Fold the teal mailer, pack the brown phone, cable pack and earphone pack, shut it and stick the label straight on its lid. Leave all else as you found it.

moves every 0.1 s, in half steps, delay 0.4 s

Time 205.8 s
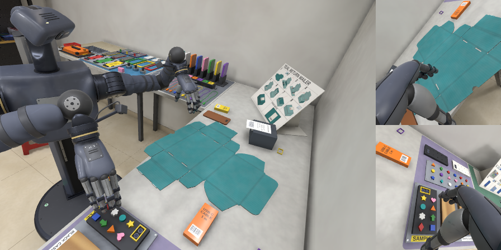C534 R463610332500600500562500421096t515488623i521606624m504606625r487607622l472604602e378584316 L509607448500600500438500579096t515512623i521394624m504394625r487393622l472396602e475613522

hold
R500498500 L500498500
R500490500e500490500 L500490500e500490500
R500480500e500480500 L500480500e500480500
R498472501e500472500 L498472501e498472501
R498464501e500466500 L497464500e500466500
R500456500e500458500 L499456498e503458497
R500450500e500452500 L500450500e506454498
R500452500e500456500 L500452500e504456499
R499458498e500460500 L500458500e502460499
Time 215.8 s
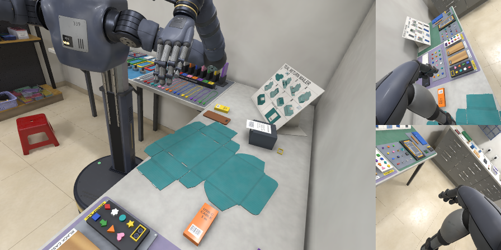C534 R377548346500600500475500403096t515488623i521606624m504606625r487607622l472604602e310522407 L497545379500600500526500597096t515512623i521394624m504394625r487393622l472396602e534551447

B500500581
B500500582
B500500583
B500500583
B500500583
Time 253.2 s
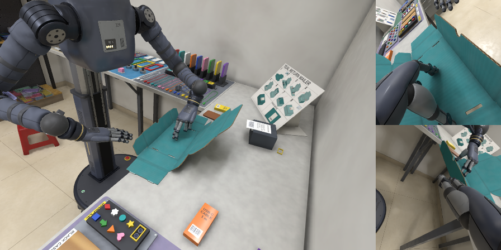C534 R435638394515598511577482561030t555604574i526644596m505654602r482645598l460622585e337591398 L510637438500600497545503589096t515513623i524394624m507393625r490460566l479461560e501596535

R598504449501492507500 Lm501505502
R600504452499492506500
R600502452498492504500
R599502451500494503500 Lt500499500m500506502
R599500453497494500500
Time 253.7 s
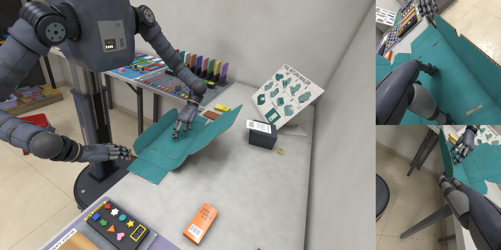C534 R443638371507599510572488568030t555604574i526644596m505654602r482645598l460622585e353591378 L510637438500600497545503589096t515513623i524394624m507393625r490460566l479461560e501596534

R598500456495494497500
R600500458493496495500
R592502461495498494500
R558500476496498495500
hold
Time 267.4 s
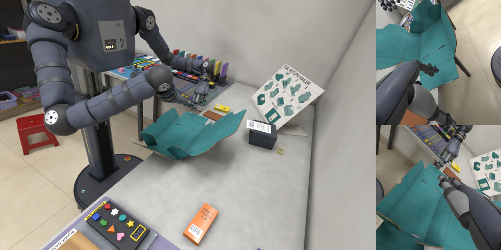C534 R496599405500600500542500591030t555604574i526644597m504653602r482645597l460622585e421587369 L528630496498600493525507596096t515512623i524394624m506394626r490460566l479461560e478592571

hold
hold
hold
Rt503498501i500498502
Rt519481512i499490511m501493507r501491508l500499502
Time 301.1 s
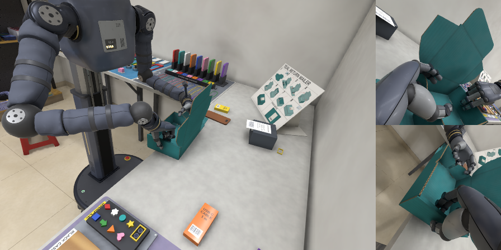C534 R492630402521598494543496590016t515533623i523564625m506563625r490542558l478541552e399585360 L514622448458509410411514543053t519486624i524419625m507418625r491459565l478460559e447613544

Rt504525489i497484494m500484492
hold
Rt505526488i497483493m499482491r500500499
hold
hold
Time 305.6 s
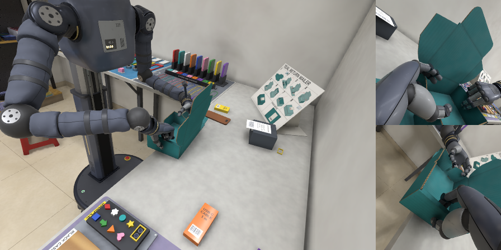C534 R492630401524597503540488591003t517539622i524558623m509557625r490541557l478541552e397585360 L513622448458509410411514543053t518487624i524419625m507417625r491459565l478460559e447613544

hold
hold
Ri497488495m503480488
hold
R503500500498500504500t506516494i498491497m502485492 L500498500
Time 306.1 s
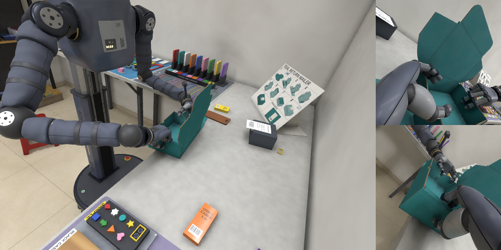C534 R492630401532592522538466586003t513540621i524558624m502558626r490542556l478542551e392589363 L514622448458509410411515543053t518487624i524419625m507417625r491459565l478460559e447613544

R507498502494498515500t505510497i499494498m499488494 L500490500
R508498504492496522500t504506498i499495498m499490494 L500484500
R508498504490494523500t503504499i500497498m500491495 L502480499t499502500i500499500r500501501l501501501
R507498502490494523500t502503500i500497499m500493496 L500484500
R507498502490494523500t502503500i500499500
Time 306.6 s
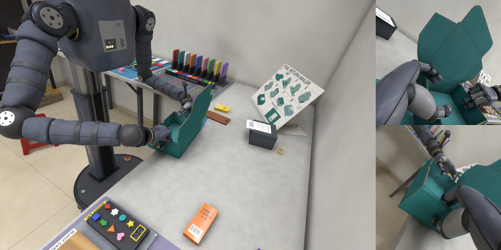C534 R492630401531593521539467586004t515540621i523558624m507558626r489543556l478542551e393588362 L513621448458509410411515543053t517487624i524419625m507417625r491459565l478460559e447613544

R504500502493496516500t501503499
Rt501505499i500498500m499493498
Rt501505499m499494498
R500500500500500500500i500499500m500495498
Rm500495498
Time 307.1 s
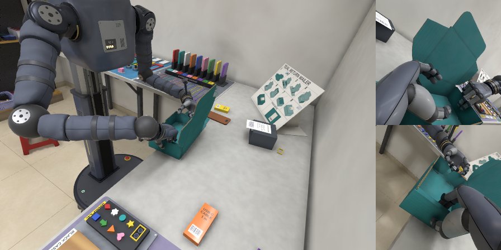C534 R493630402509599514539483590006t516536623i523558624m507557625r489543556l478542551e405585361 L513618448458509410411514543056t515489624i524418625m506418625r491460566l479461560e447613546

Rl501500501
Rt500505499r500500501
hold
hold
R498500501 L498498501
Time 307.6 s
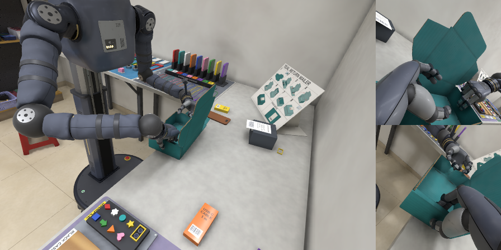C534 R494630402506599513539486591006t517536624i523558624m507556625r489543556l478542551e407584361 L513618448458509410411515543056t515489624i524418625m506418625r491460566l479461560e447613546

Rm499496498
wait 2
R500500500500504500500t500503499m500497499
R500498503500508500500t500501500m500499500
Rt500499500i500501500m500501500
R500500500500502500500t500498500i500503500m500502500
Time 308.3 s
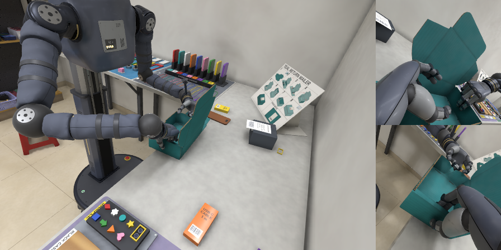C534 R493630402506599513539486591006t516536624i523558625m506556626r490543557l478542552e407584361 L513617448458509410411515543056t515489624i524418625m506418625r491460566l479461560e447613546

R500500500
Rt499501500i501498501m500498499r501497509l501497508
Rt499500500i501498501m500498499
Ri500497500
R500500500i500495500
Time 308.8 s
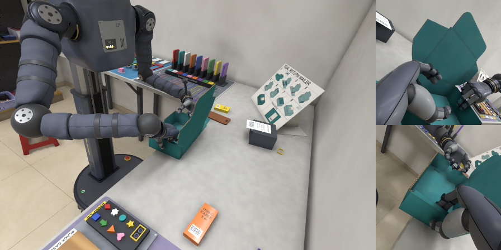C534 R493629402506599513542486589010t516533624i523559624m506558626r490543557l478542552e406584361 L513618448458509410411515543056t515489624i524418625m506418625r491460566l479461560e447613546

Ri500495500
Rt500501500i500500499
Rt501508498i499498498m500497498l500500499
Rt502515495i498496497m500494497r499501498l500500498
Rt502518494i498493498m500492497r500500497l501500497
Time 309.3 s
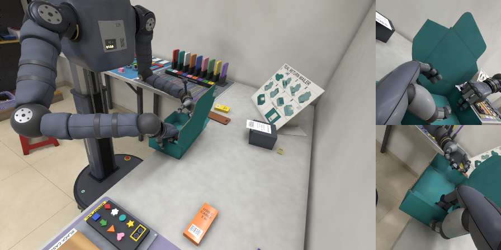C534 R493629402506599513542486589009t515533624i524556626m506557625r491540565l479539559e406584361 L513618448458509410411515543056t515489624i524418625m506418625r491460566l479461560e447613546

Rr500500497
Rt501515495i499493498m499493497r500500497l501501497
Rr500500497
Rr500500497l500500498
Rr500500497l500500498
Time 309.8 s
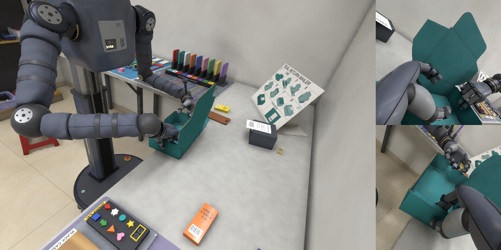C534 R493629402506599512542486590005t515536624i523556625m506555625r490540563l479539557e406584361 L513618448458509410411515543056t515489624i524418625m506418625r491460566l479461560e447613546

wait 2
R500502500r499501498l500501498
hold
R498504501
R498506501r500502499l500501499
R500512500
R500520500
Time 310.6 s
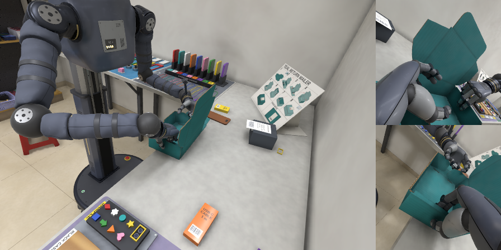C534 R493629402506599513542486589005t515535624i523555625m506555625r490541557l479540552e406584361 L513618448458509410411515543056t515489624i524418625m506418625r491460566l479461560e447613546

R498526501 Ll500499500
R498534501
R498540501
R497546500e499508506
R497546500
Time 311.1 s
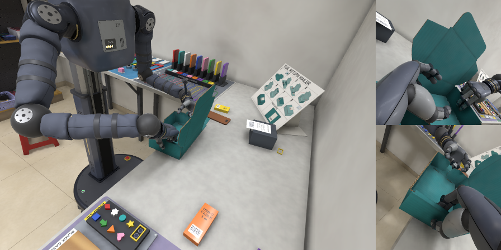C534 R493630402507599513542485589005t515536624i523555625m506555624r490543556l478541551e406585361 L513617448458509410411515543056t515489624i524418625m506418625r491460566l479461560e447612546

Ll500501499
hold
hold
hold
R496530498t501509498i499497499m500497499r500500501 L511484514
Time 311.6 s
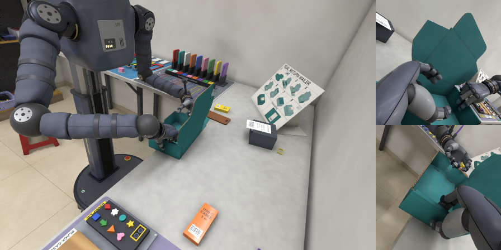C534 R494631402510599512542485590005t515534624i523554625m506554624r490543555l478542550e405584361 L513617448458509410411515543056t515489624i524418625m506418625r491460566l479460560e447612546

R496520498t499500500i500499500m500499500 L515466534
R497508500t500498500i500501500m500501500 L515466565502500499500
R497492500t500497500i500503500m500503500 L508474589505502493500
R499460498t500497500i500504500m500504500 L497488585513506484500
R503430503t500493500i500510500m500510500r500499502l500499501 L486504568521508478500
